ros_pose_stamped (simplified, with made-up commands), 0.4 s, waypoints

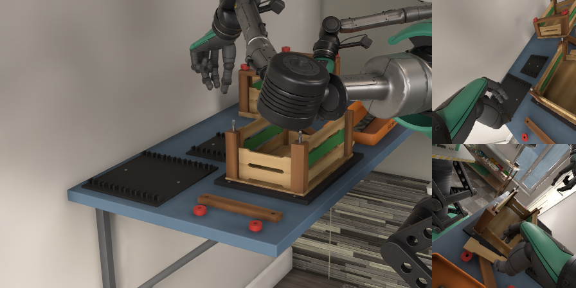R 437 -180 96, -4 5 -100, -14 99 6, 46, tips 15 16 125, 23 77 125, 6 77 125, -10 40 66, -21 39 59. L 504 204 258, 1 1 -100, -90 43 0, 26, tips 15 -26 124, 24 -68 125, 6 -67 126, -9 -40 66, -21 -39 60. Base. Camera -284 1435 667, 51 -79 -35, -84 -54 -3
right_pose: {position: {x: 0.4367, y: -0.1803, z: 0.0958}, orientation: {x: 0.069, y: -0.997, z: -0.027, w: 0.017}}
right_gripper: {position: 0.0458}
right_thumb: {thumb_x: 0.0147, thumb_y: 0.0163, thumb_z: 0.1246}
right_index: {index_x: 0.0234, index_y: 0.0774, index_z: 0.1250}
right_middle: {middle_x: 0.0061, middle_y: 0.0769, middle_z: 0.1252}
right_ring: {ring_x: -0.0096, ring_y: 0.0404, ring_z: 0.0658}
right_little: {little_x: -0.0210, little_y: 0.0392, little_z: 0.0591}
left_pose: {position: {x: 0.5041, y: 0.2041, z: 0.2577}, orientation: {x: -0.534, y: 0.845, z: 0.003, w: 0.007}}
left_gripper: {position: 0.0264}
left_thumb: {thumb_x: 0.0151, thumb_y: -0.0261, thumb_z: 0.1243}
left_index: {index_x: 0.0236, index_y: -0.0675, index_z: 0.1250}
left_middle: {middle_x: 0.0059, middle_y: -0.0673, middle_z: 0.1255}
left_ring: {ring_x: -0.0095, ring_y: -0.0402, ring_z: 0.0658}
left_little: {little_x: -0.0214, little_y: -0.0390, little_z: 0.0598}
base: {forward: 0.0000, left: 0.0000, turn_left: 0.000}

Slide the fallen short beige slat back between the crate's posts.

right_pose: {position: {x: 0.4375, y: -0.1806, z: 0.0740}, orientation: {x: 0.070, y: -0.997, z: -0.026, w: 0.017}}
right_thumb: {thumb_x: 0.0148, thumb_y: 0.0163, thumb_z: 0.1242}
right_index: {index_x: 0.0234, index_y: 0.0774, index_z: 0.1249}
right_middle: {middle_x: 0.0060, middle_y: 0.0769, middle_z: 0.1251}
right_ring: {ring_x: -0.0097, ring_y: 0.0400, ring_z: 0.0649}
right_little: {little_x: -0.0211, little_y: 0.0395, little_z: 0.0587}
left_pose: {position: {x: 0.5041, y: 0.2041, z: 0.2584}, orientation: {x: -0.534, y: 0.846, z: 0.003, w: 0.008}}
left_gripper: {position: 0.0266}
left_thumb: {thumb_x: 0.0153, thumb_y: -0.0260, thumb_z: 0.1243}
left_middle: {middle_x: 0.0059, middle_y: -0.0675, middle_z: 0.1256}
left_ring: {ring_x: -0.0103, ring_y: -0.0399, ring_z: 0.0653}
left_little: {little_x: -0.0212, little_y: -0.0390, little_z: 0.0598}
